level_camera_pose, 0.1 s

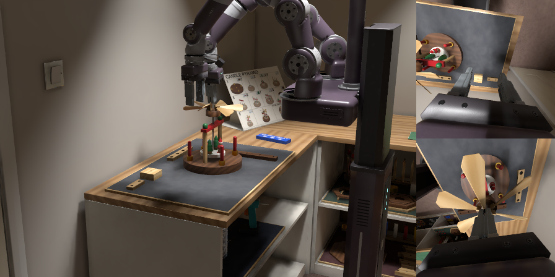R 16 446 2067, 9 98 16, -90 2 43, 3. L -44 395 1818, 0 100 1, -49 0 -87, 57. Base. Camera 728, 0 28 96, 100 0 0
R504612767509598516410502543003 L489599705500600501451500413057 B500500500

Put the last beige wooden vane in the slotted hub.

R504612767509598516409502542000
